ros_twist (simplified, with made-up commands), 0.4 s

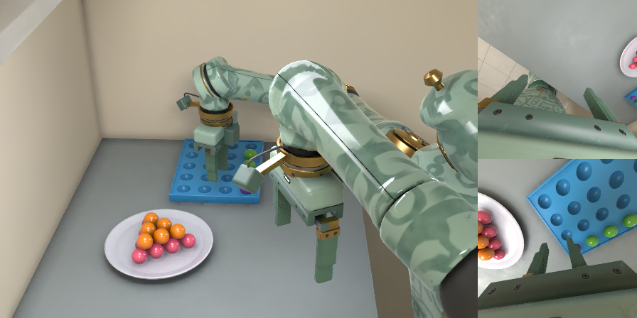R 356 -561 80, 1 -1 -100, -71 -70 0, 36. L 407 -66 282, 0 0 -100, 0 -100 0, 110. Base. Camera 704 502 813, -30 -79 -53, -93 36 -1

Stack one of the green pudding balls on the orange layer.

right_twist: {linear: {x: -0.158, y: -0.065, z: -0.036}, angular: {x: 0.00, y: 0.01, z: 0.66}}
right_gripper: {position: 0.036}
left_twist: {linear: {x: 0.000, y: 0.000, z: 0.000}, angular: {x: 0.00, y: 0.00, z: 0.00}}
left_gripper: {position: 0.110}
cmd_vel: {linear: {x: 0.000, y: 0.000}, angular: {z: 0.000}}
